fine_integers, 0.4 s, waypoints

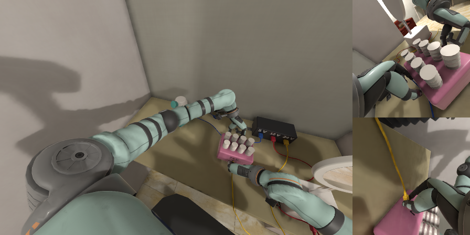R 418 -15 840, 65 20 -74, -35 93 -6, 0, tips 17 31 104, 13 48 106, 6 38 53. L 548 25 868, -17 -1 -99, -8 100 0, 19, tips 12 -18 105, 12 -62 105, 6 -36 62. Base. Head 35 42. Camera 121 48 1385, 53 43 -73, 57 -82 -6
41828,-1536,84021,-4567,23566,1023,0,1683,3146,10385,1348,4799,10566,558,3786,5281,54777,2483,86757,1119,-29717,109,1862,1222,-1776,10466,1162,-6157,10521,560,-3638,6241,0,0,0,6123,7321

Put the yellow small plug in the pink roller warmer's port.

42827,-1571,84021,-4378,23526,917,0,1759,6312,8597,2151,1373,8365,557,3783,5290,53728,2239,86357,1256,-29655,10,1566,1223,-1783,10466,1761,-5461,10518,556,-3633,6102,-12,14,5,6107,7332
